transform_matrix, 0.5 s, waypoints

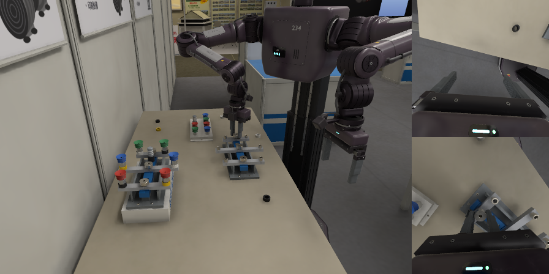R 292 -114 79, 0 0 -100, -14 99 0, 26. L 436 383 190, 0 0 -100, -52 -86 0, 110. Base. Camera 1149 624 609, -61 -66 -44, -73 68 -2
right matrix: -0.990 -0.142 0.000 0.292 -0.142 0.990 -0.001 -0.114 0.000 -0.001 -1.000 0.079; gripper: 0.026
left matrix: 0.855 -0.518 0.000 0.436 -0.518 -0.855 -0.001 0.383 0.000 0.001 -1.000 0.190; gripper: 0.110
base: 0.000 0.000 0.000

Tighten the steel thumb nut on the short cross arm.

right matrix: -0.970 -0.244 -0.001 0.292 -0.244 0.970 -0.003 -0.114 0.001 -0.003 -1.000 0.078; gripper: 0.041
left matrix: 0.855 -0.518 0.001 0.436 -0.518 -0.855 0.000 0.383 0.000 -0.001 -1.000 0.190
